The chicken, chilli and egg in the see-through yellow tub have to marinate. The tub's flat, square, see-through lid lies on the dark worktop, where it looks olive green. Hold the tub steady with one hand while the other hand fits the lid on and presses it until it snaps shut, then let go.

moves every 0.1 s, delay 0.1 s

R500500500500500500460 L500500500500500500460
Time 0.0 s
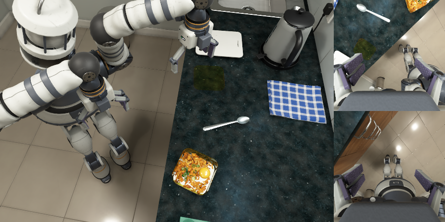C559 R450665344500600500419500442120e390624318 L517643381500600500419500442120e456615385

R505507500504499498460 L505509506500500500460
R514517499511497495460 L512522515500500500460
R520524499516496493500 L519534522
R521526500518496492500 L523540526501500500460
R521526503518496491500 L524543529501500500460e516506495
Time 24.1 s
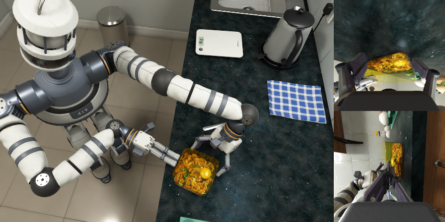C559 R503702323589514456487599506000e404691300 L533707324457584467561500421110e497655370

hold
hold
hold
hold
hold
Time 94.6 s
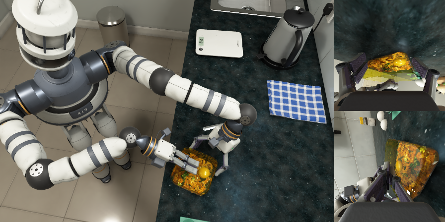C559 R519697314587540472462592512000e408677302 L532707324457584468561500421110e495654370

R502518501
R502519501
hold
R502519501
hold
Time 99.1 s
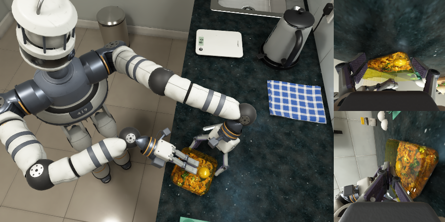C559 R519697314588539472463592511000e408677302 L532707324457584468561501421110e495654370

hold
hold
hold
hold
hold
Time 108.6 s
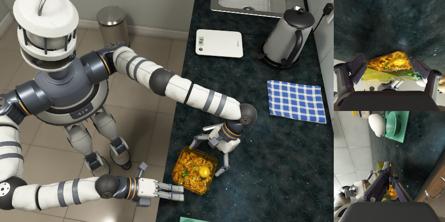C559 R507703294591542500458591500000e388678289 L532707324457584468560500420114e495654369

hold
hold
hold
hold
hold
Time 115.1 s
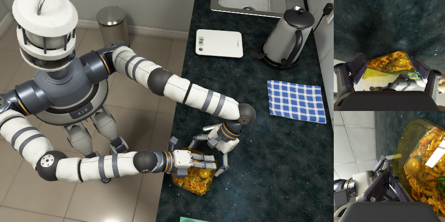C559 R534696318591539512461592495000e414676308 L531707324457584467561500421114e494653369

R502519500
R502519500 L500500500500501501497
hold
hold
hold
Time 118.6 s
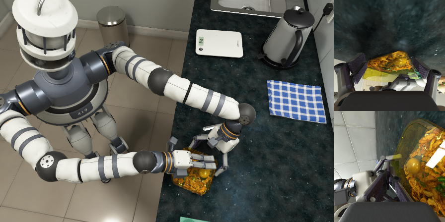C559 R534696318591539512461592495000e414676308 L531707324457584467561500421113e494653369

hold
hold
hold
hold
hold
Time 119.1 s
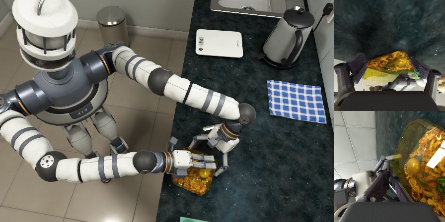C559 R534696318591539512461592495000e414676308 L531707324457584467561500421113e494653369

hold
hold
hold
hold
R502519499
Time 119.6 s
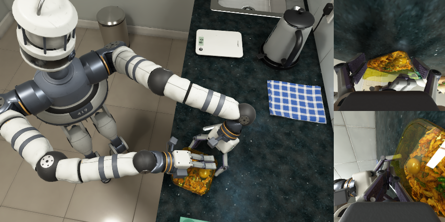C559 R534696318591539512461592495000e414676308 L531707324457584467561500421113e494653369

hold
hold
hold
hold
hold
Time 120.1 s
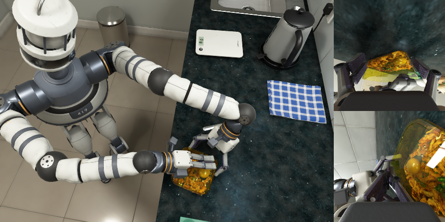C559 R534696318591539512461592495000e414676308 L531707324457584467561500421113e494653369

hold
hold
hold
hold
hold
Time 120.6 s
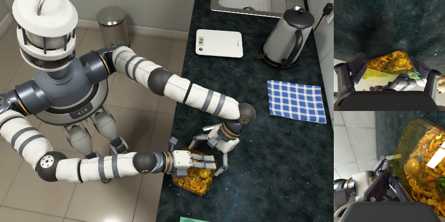C559 R534696318591539512461592495000e414676308 L531707324457584467561500421113e494653369

hold
hold
hold
hold
hold
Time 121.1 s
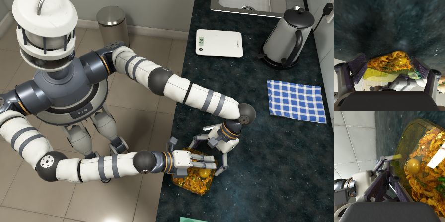C559 R534696318591539512461592495000e414676308 L531707324457584467561500421113e494653369

hold
hold
hold
hold
hold
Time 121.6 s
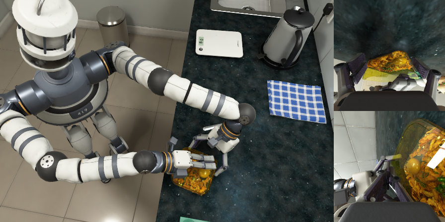C559 R534696318591539512461592495000e414676308 L531707324457584467561500421112e494653369

hold
hold
hold
hold
hold
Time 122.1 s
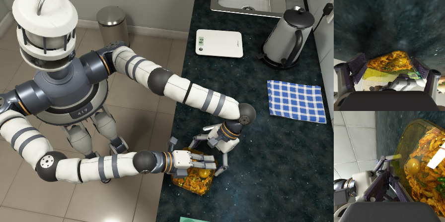C559 R534696318591539512461592495000e414676308 L531707324457584467561500421112e494653369

hold
hold
hold
hold
hold
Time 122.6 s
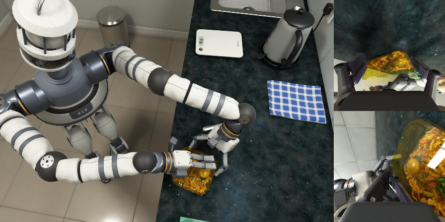C559 R534696318591539512461592495000e414676308 L531707324457584467561500421112e494653369

hold
hold
hold
hold
hold
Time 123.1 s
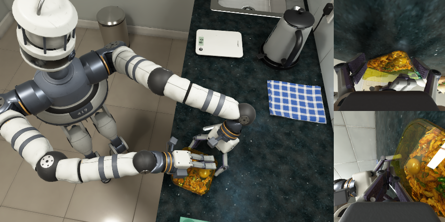C559 R534696318591539512461592495000e414676308 L531707324457584467561500421112e494653369

hold
hold
hold
hold
hold
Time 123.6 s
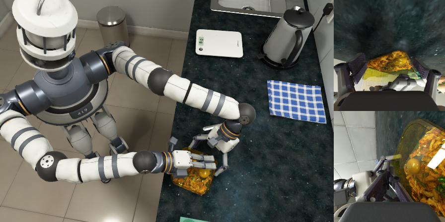C559 R534696318591539512461592495000e414676308 L531707324457584467561500421112e494653369

hold
hold
hold
hold
hold
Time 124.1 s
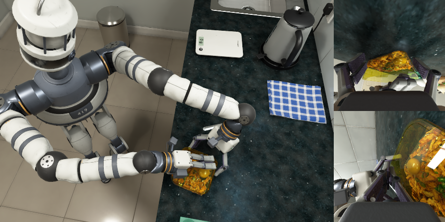C559 R534696318591539512461592495000e414676308 L531707324457584467561500421112e494653369

hold
hold
hold
hold
hold
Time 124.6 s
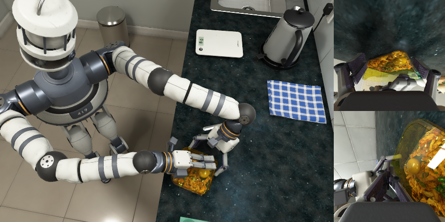C559 R534696318591539512461592495000e414676308 L531707324457584467561500421112e494653369

hold
hold
hold
hold
hold
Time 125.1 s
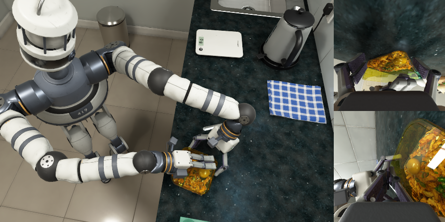C559 R534696318591539512461592495000e414676308 L531707324457584467561500421112e494653369

hold
hold
hold
hold
hold
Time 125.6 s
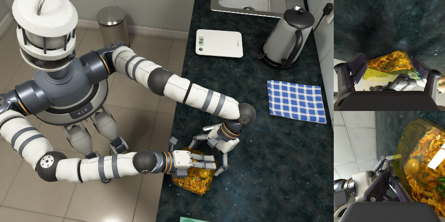C559 R534696318591539512461592495000e414676308 L531707324457584467561500421112e494653369

hold
hold
hold
hold
hold
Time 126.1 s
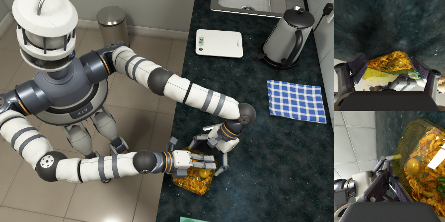C559 R534696318591539512461592495000e414676308 L531707324457584467561500421112e494653369

hold
hold
hold
hold
hold
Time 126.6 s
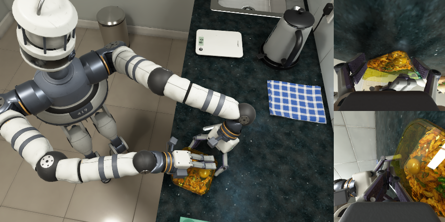C559 R534696318591539512461592495000e414676308 L531707324457584467561500421112e494653369

hold
hold
hold
hold
hold
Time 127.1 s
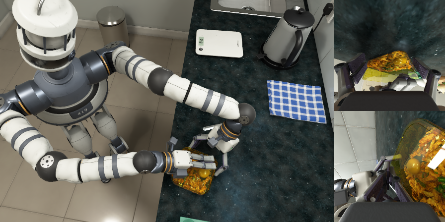C559 R534696318591539512461592495000e414676308 L531707324457584467561500421112e494653369

hold
hold
hold
hold
hold
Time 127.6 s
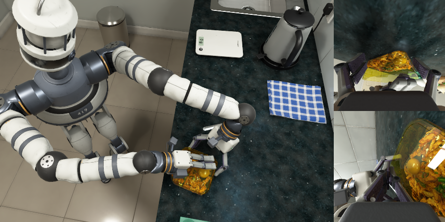C559 R534696318591539512461592495000e414676308 L531707324457584467561500421112e494653369

hold
hold
hold
hold
hold
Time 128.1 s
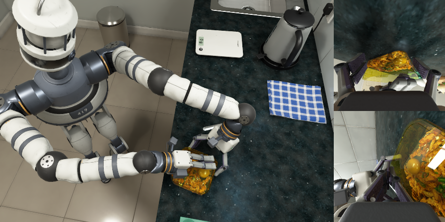C559 R534696318591539512461592495000e414676308 L531707324457584467561500421112e494653369

hold
hold
hold
hold
hold
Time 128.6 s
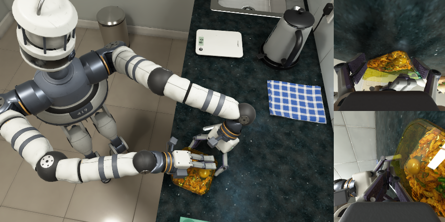C559 R534696318591539512461592495000e414676308 L531707324457584467561500421112e494653369

hold
hold
hold
hold
hold
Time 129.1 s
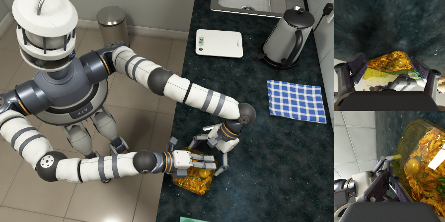C559 R534696318591539512461592495000e414676308 L531707324457584467561500421112e494653369

hold
hold
hold
hold
hold
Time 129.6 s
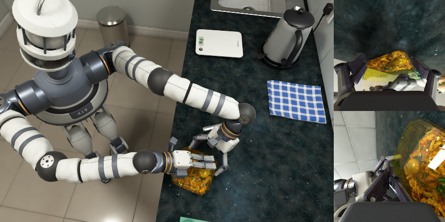C559 R534696318591539512461592495000e414676308 L531707324457584467561500421112e494653369

hold
R501510500 L500501498500500500504
R501501499 L501501498
R500494499 L503501499
R498488500500501502500 L504500500
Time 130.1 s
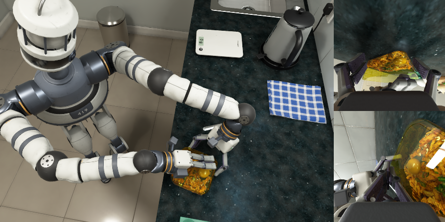C559 R534696318590541512459591495000e415675308 L531707324457584467561500421116e494653369

R488488505500506501500e489486491 L505500502
R475495510500511501500e481486483 L504502503
R465500513501515500500e476485480 L504500503
R457502513502517500500 L502494503
R456504512502516500500 L501490503
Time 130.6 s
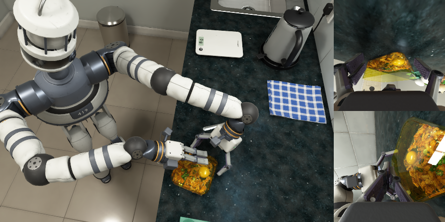C559 R523691321591542497458591502000e405668300 L534706325457584467561500421116e496653371

R461504511502514500500 L500488502
R467506510501511500500 L499491500
R469507510501510501500 L498497499
R474513508501511501500
R483521505502515501500
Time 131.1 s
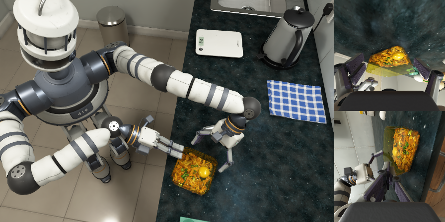C559 R504693327588541478461591512000e401668297 L533701325457584467561500421116e496651372

R494525502502514501500
R501522500501508501500
R504515498
R505508497 L498501500
R505503498
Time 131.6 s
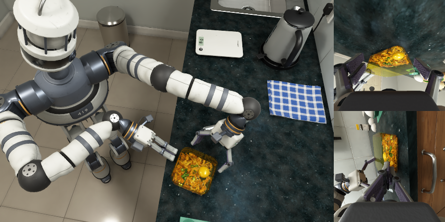C559 R502702327584542466463591519000e405672300 L533701325457584467561500421116e496651371

R504501499 L498501501
R503501499 L497502501
R503501498 L497501501
L497501501
L498501501
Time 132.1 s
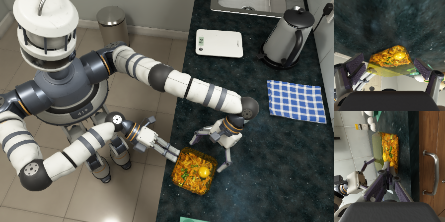C559 R504702327584542466462591520000e406672300 L532701326457584467561500421117e494650371

R502500499
R502499499499500500500 L499499500
R502497499498500501500 L499498500
R502496499e502500502 L499496500
R501495499498500500500 L498496501
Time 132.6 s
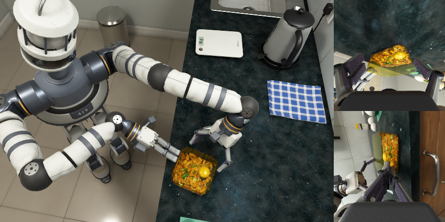C559 R504701327584543466461590518000e406672301 L532700326458584467562500421117e494649371

R501497499498500500500 L498498500
L498499500
hold
hold
hold
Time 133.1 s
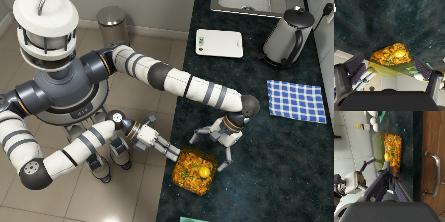C559 R504700327584542465461591516000e406671301 L532699326458584467562500421117e494649371

hold
hold
hold
hold
hold
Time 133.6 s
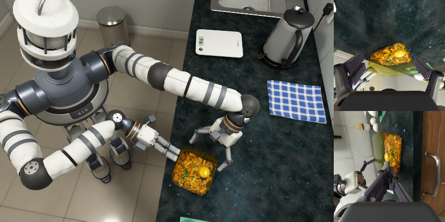C559 R504700327584542465461591516000e406671301 L532699326458584467562500421117e494649371

hold
hold
hold
hold
hold
